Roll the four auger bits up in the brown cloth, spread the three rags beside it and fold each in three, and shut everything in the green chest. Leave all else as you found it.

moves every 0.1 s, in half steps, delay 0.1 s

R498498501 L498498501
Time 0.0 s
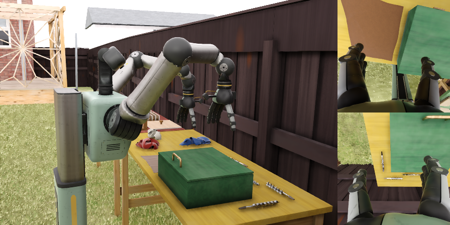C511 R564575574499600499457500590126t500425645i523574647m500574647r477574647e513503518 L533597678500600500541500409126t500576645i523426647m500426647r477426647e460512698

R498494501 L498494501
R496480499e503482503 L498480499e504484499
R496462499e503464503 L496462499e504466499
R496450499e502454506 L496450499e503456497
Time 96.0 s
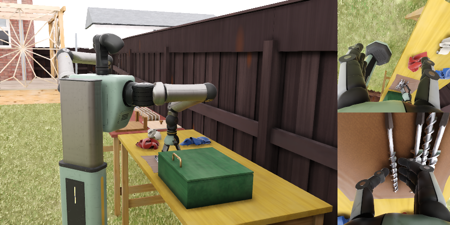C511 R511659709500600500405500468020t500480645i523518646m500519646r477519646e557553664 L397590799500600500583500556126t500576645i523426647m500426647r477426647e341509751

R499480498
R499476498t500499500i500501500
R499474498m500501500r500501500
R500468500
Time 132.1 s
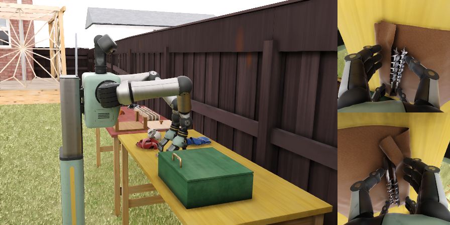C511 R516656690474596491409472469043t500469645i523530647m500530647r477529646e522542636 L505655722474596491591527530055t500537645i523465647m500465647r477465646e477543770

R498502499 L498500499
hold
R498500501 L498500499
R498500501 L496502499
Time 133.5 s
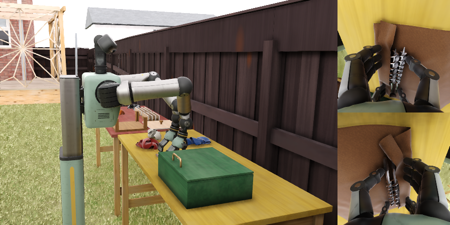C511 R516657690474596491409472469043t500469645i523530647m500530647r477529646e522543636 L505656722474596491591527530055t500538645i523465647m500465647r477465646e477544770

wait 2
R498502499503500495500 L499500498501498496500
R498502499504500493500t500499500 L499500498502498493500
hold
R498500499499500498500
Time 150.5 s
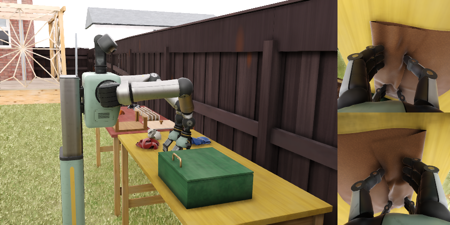C511 R522657690479598493407478469040t500470645i523529647m500528647r477527646e523544635 L511657724476597492592525531044t500532645i523471647m500471647r477470646e478546769

R489498497r500503501 L489498497t500499501
R490498494 L489500497
R490498494r500503501 L491500496501500498500
R491500496 L491500496
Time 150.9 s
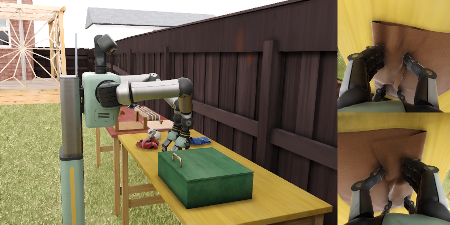C511 R521657690479598493407478469040t500470645i523529647m500528647r477528647e523544633 L509657723477597492592524531043t500531645i523471647m500471647r477470646e477546770

R489500497r500503501 L489500497t500499500
R489498497 L489498497
R491498496m500501500 L489498497
Lt500498499
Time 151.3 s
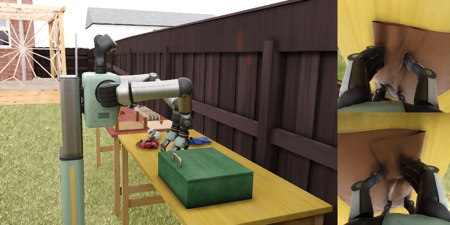C511 R519657689479598493407478469039t500470645i523529647m500527646r477530647e523544633 L508657723478597492592524531043t500532646i523471647m500471647r477471646e477546771

Rr500499499
R498500501r500498499
hold
hold
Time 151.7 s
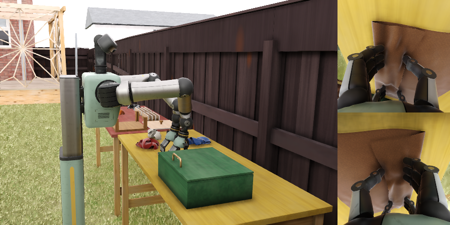C511 R519657689479598493407478469040t500470645i523529647m500528646r477529647e523544633 L507657723478597492592524531042t500530645i523471647m500471647r477471646e477546771

R498496501i500499499 Lt500499500
R498488501501500498500t500504500i500495499m500497500r500496500 L498490501501500498500t500496500i500504500m500504500r500503500
R498480501501498496500t500505500i500495500m500495500r500495500 L498480501501500496500t500495500i500505500m500505500r500504500
R499478498i500496500r500495500 L500476500501500496500i500505500m500505500
R500478500i500499500m500499500r500499500 L500478500501500496500i500504500m500504500r500504500
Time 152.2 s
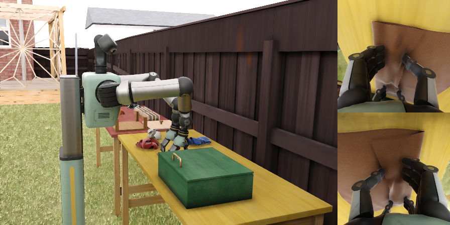C511 R519654689481598493407480468033t500474645i523524647m500525646r477524647e523542632 L508654723480598493593521531034t500526645i523475646m500475647r477474646e476544773

R505478503501500498500t500507498i500497499m500497499r500497499 L505478503503500495500t500498500i500501500m500502500r500501500
R511478503t500501500i500499500m500499500r500499500 L512478505t500493498i500503499m500503499r500503500
R522480507501500496500 L521482509501500496500t500499500i500501500m500501500
R534482512502500493500t500498501 L533484514502500493500
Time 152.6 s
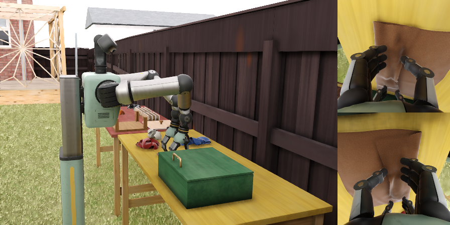C511 R521650690482598494407481468028t500477644i523523646m500523646r477523646e522539632 L510650724482598494593519532028t500523644i523477646m500477646r477476646e475541773

R543484516502500491500 L542484520504500491500
R548486516502500491500 L547484521504500491500
R552484515502500491500 L551484522502500493500
R552484515504500493500 L551486522502500493500t500501500
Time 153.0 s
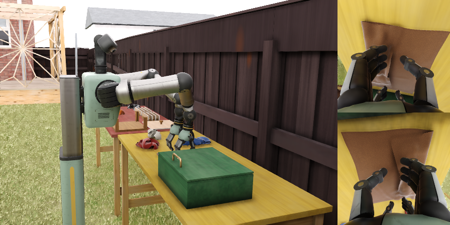C511 R531647693488599496406487468029t500476645i523523647m500523646r477523646e522537634 L520647728488599496594513532029t500524645i523477646m500477647r477477646e476539771

R550488516504500493500 L547490521502500491500
R547492515502500491500 L544492519504500491500
R541498514502500493500 L541498516502500493500
R537506513503500495500 L537506515501500496500
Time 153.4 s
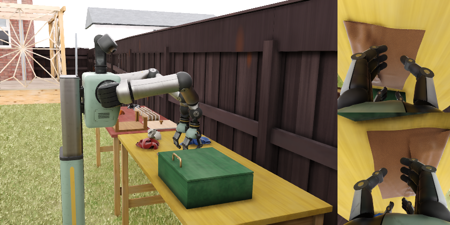C511 R543645697493600498406493468029t500476645i523523647m500523646r477523646e521537638 L531645733493600498594507532030t500524645i523477646m500477647r477477646e478539768

R534514512501500496500 L532514512501500496500
R532516510501500496500 L532516510
R530516511501500496500 L532518510501500498500
R529516509501500496500 L529516509503500495500
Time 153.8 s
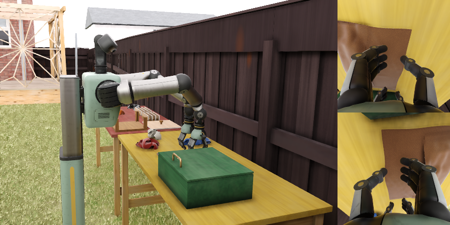C511 R550648700496600499405496468029t500476645i523523647m500523646r477523646e520541643 L539648735495600498595505532030t500524645i523477646m500477647r477477646e480543763

R516510506 L516510506
hold
R498496499
hold
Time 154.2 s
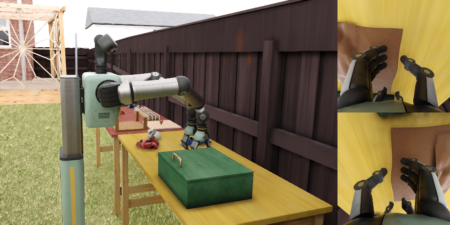C511 R554650701497600499405497468029t500476645i523523647m500523646r477523646e520542644 L542651737497600499595503532030t500524645i523477646m500477647r477477646e481544762

hold
hold
R491506496 L494504500
R484514494 L489510499
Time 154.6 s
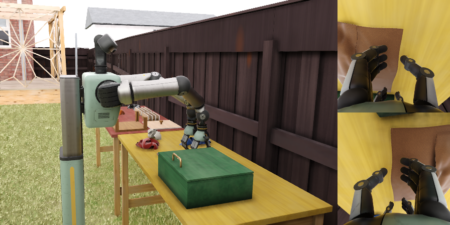C511 R553651700497600499405497468029t500476645i523523647m500523646r477523646e520542644 L541651737497600499595503532030t500524645i523477646m500477647r477477646e481544762

R481516492 L489514497499500502500
R481514492e501506498 L488514495
R481514492501500502500e501504498 L488514495
R483514492 L489514497
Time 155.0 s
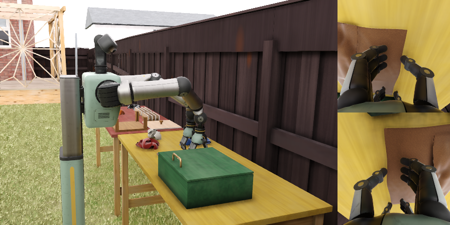C511 R550654699497600499405497468029t500476645i523523647m500523646r477523646e521543642 L540654736496600499595504532030t500524645i523477646m500477647r477477646e481546763

R486516495 L493512498
R493514498 L496512499
R498512499 L498510501
R500512500 L498510501
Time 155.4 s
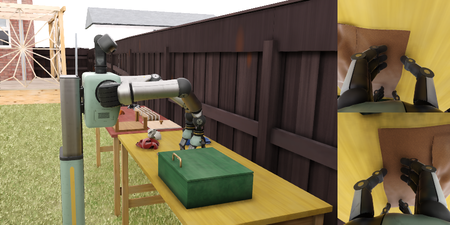C511 R548658698496600499405496468029t500476645i523523647m500523646r477523646e521545642 L539657736496600499595504532030t500524645i523477646m500477647r477477646e481548763

L498506499
hold
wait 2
R498500499 L498500501
R498504499 L498502501
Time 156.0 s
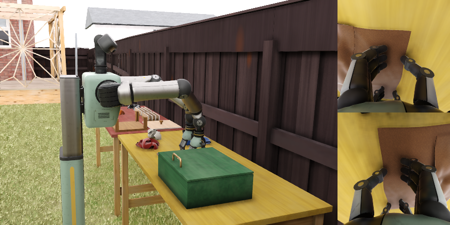C511 R549659699496600499405496468029t500476645i523523647m500523646r477523646e521546642 L539658736496600499595504532030t500524645i523477646m500477647r477477646e481549763

R498504499 L498504499
R498502499 L498502499
R498504499t500499500 L496502499
L496502501500502500500
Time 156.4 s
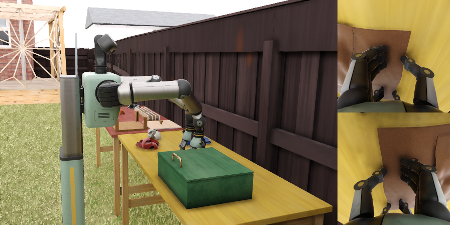C511 R549659699497600499405496468029t500476645i523523647m500523646r477523646e521547643 L539659736496600499595504532029t500524645i523477646m500477647r477477646e481549762

hold
L498502501t500500501
hold
Rt500498501 L496504499t500501501
L496504499
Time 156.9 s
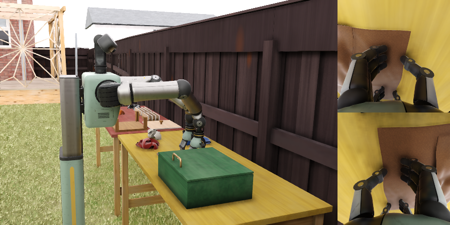C511 R549660699497600499405497468029t500476644i523523647m500523646r477523646e521547643 L539659736497600499595504531029t500524645i523477646m500477647r477477646e481549762

hold
hold
R496502499t500502500i500497500m500497500r500497500 Lt500497500i500503500m500504500r500502500
R495502497t500504500i500495500m500496500r500495500 L494504500t500495500i500505500m500505500r500504500
R493502498m500496500 L493502498m500505500
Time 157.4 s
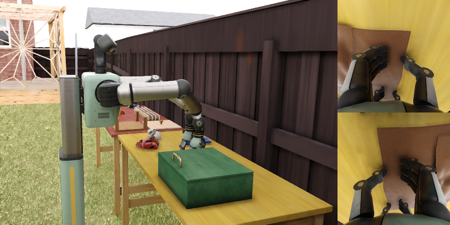C511 R548660699497600499405497468027t500477645i523521647m500521646r477521646e521547642 L539659736497600499595503531025t500523645i523479646m500480647r477479646e481549763

R493502496t500504500i500495500m500496500r500495500 L491502498t500495500i500505500m500505500r500504500
R493502496t500504500i500495500m500496500r500495500 L491502498t500496500i500505500m500505500r500504500
R493502498i500495500m500496500r500495500 L491502498t500496500m500505500
R493502498t500504500i500495500m500496500r500495500 Lt500496500i500505500m500505500r500504500
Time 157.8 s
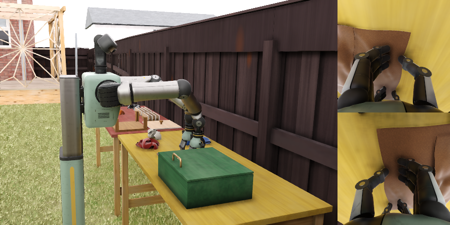C511 R548660698497600499405497468018t500481644i523515647m500517646r477515647e521546642 L538659735497600499595504531015t500518645i523485646m500486647r477483646e481549763

R493502496i500495500m500496500r500495500 L493502498t500496500i500505500m500505500r500504500
R493502496t500503501i500495500m500496500r500495500 L491502498t500496500i500505500m500505500
R493502496t500503501i500495500m500496500r500495500 L491502498t500496501i500505500m500505500r500504501
R491502496t500503501i500495500m500496500r500495500 L493502498t500496501i500505500m500505500r500504501
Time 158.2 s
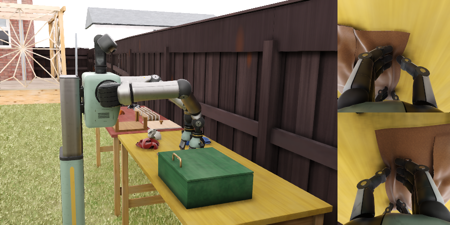C511 R547660698497600499405497468010t500484645i523510647m500512646r477510647e521546641 L537659735497600499595504531006t500514645i523490647m500491647r477487646e480549764

Rt500504500i500495500m500496500r500495500 L493504498t500496500i500505500m500506500r500504500
R495504497t500505500i500495500m500496500r500495500 L493504498t500494500i500505500m500506500r500506500
Rt500505500i500495500m500495500r500495500 L494504500t500494500i500505500m500506500r500506500
Ri500494500m500494500r500494500 Lt500495500i500505500m500505499r500505500
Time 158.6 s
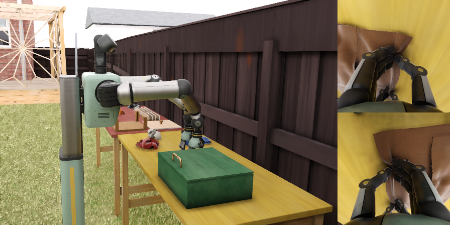C511 R546660698497600499405497468002t500488645i523504647m500508647r477504647e521546641 L537659735497600499595504531000t500510646i523496647m500495648r477494647e480549764

Rt500505500m500494500 Lt500499500i500504500r500506500
Rt500505500m500494499 Lt500497498i500501499r500502499
Rt500501499m500498499 Lt500493497i500502499m500505498r500502499
R497504497t500505498i500497499m500495498r500496498 L496502499t500490496i500503498m500507497r500503498
Rt500509496i500496498m500493497r500495497
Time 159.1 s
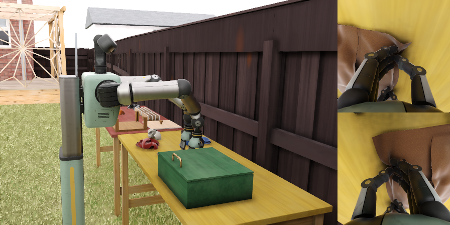C511 R546659698497600499405497468000t500489645i523500647m500506648r477501647e521546641 L537659735497600499595504531000t500509645i523499646m500496647r477497646e480549764

hold
hold
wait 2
L496496501t500493497m500507497r500500499
Lt500501499i500492502m500498499r500492501
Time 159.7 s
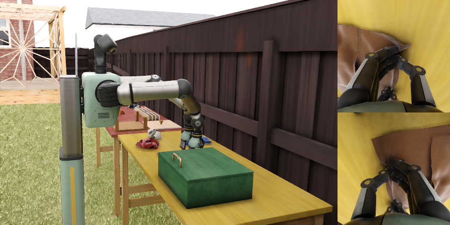C511 R546659698497600499405497468000t500489645i523497645m500507648r477499646e521546641 L537659735496600498595504531000t500508645i523501645m500495648r477499645e480548764

L496494499t500514500i500481502m500485499r500484501
L498490499t500516500i500478501m500481499r500479502
L498488501502498499500t500519500m500483499
L498488501t500513500i500486500m500488500r500486501
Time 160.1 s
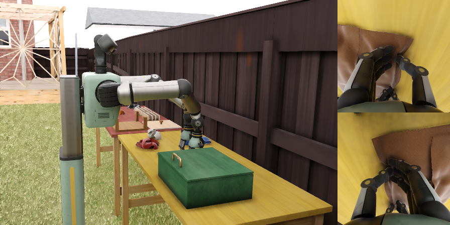C511 R546659698497600499405497468000t500490645i523497645m500507648r477497645e521546641 L537657735496600499595504531019t500518645i523484647m500482647r477483646e480547764

L499488498r500492500
L499490498m500497500
L498492499
L496494499
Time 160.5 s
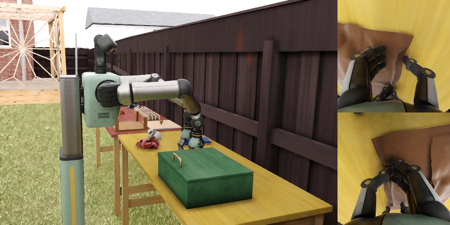C511 R546659698497600499405497468000t500490645i523497645m500507648r477497645e521546641 L537656735496600499595504532037t500528645i523474647m500473647r477474647e480546765

L494494500
L494494500
hold
hold
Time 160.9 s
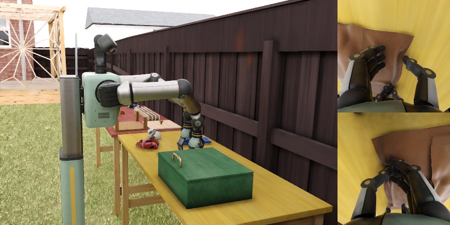C511 R546659698497600499405497468000t500490645i523497645m500507648r477497645e522546641 L536654735496600499595504532038t500529645i523473647m500473647r477473647e480546765

hold
L498504499t500499500i500501500m500501500r500501500
L495510497t500496499i500503499m500503499r500502499
L495512497t500499500i500502500m500502500r500502500
L495510497499500498500t500498500i500501500m500501500
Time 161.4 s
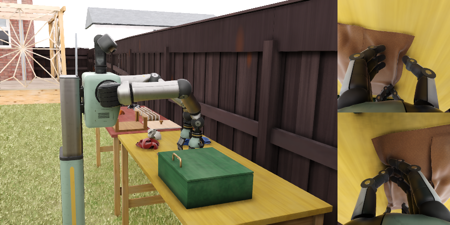C511 R546659698497600499405497468000t500490645i523497645m500507648r477497645e521546641 L536656735496600499595504532035t500527644i523475646m500475646r477474646e480547765

L496510499t500496499i500502500m500502500r500503500
L496510499t500500501i500500501m500500501r500501500
Li500499500m500499500
Li500499500m500499500r500499500
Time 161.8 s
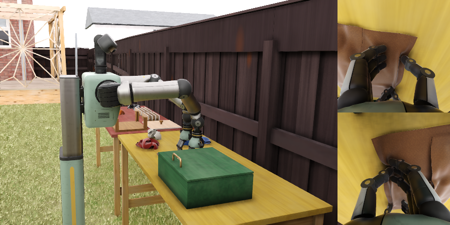C511 R546659698497600499405497468000t500490645i523497645m500507648r477497645e521546641 L535658734497600499595503532033t500526645i523475647m500475647r477476646e480548766

L498500499t500501500
hold
hold
L498500499
L498502499
L498502499
L498504499
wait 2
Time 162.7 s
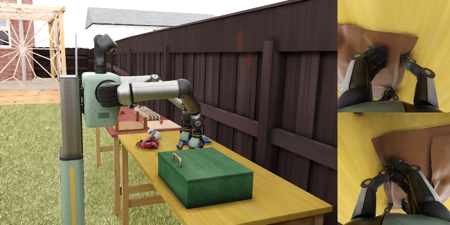C511 R546659698497600499405497468000t500490645i523497645m500507648r477497645e521546641 L535659734498600499595503532034t500527645i523475647m500475647r477475647e480548766

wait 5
L496502499t500497500i500504500m500504500r500503500
Lt500496500i500505500m500505500r500505500
L494502500i500505500m500505500
L493502498t500496500i500505500m500505500r500505500
L493502498t500496500i500505500m500505500r500505500
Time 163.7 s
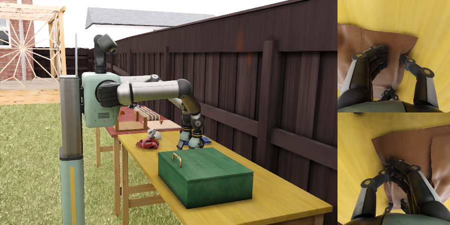C511 R546659698497600499405497468000t500490645i523497645m500507648r477497645e521546641 L535659734498600499595503532026t500523644i523480647m500480647r477480647e479548766

Li500505500m500505500r500505500
L494504500t500496501i500505500m500505500r500505500
L493502498i500505500m500505500r500505500
L491502498t500496501i500505500m500505500r500505500
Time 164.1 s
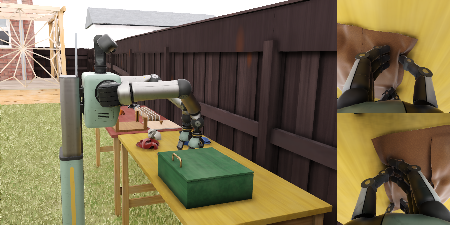C511 R546659698497600499405497468000t500490645i523497645m500507648r477497645e521546641 L534659734498600499595502532018t500520645i523485647m500485647r477485647e479548766

Lt500495500i500505500m500505500r500505500
L494504500t500495500i500505500m500505500r500505500
L493504498t500495500i500505500m500505500r500505500
Lt500495500i500505500m500505500r500505500
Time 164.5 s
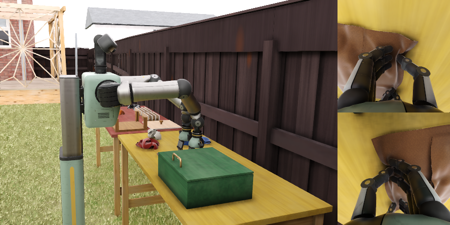C511 R546659698497600499405497468000t500490645i523497645m500507648r477497645e521546641 L534659734498600499595502532007t500515645i523491647m500491647r477491647e479548767

L494502500t500496500i500506500m500506500r500505500
Lt500496500i500506500m500506500r500505500
Lt500496501i500506500m500506500r500506500
L496504501t500497500m500502499
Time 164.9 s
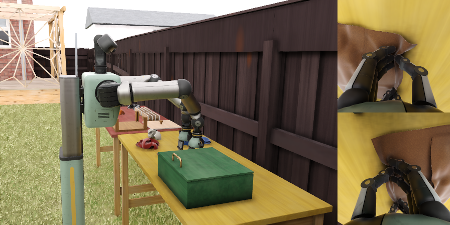C511 R546659698497600499405497468000t500490645i523497645m500507648r477497645e521546641 L533659734497600499595503532000t500512645i523497647m500495648r477496647e479548767

Lt500495498i500502499m500505498r500502499
L496504501t500491496i500504498m500508497r500503498
Lt500490496i500504498m500509497r500504498
Lr500503499
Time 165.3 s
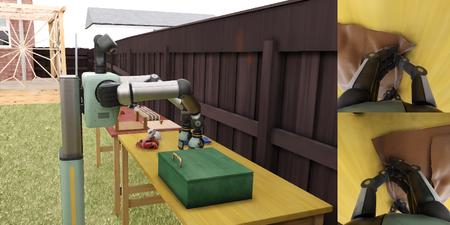C511 R546659698497600499405497468000t500490645i523497645m500507648r477497645e521546641 L533659734497600499595503532000t500511645i523502646m500494648r477500646e479548767

hold
hold
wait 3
R493496498499500498500 L494498500500500500500
R491490496501500496500 L491492498499500498500
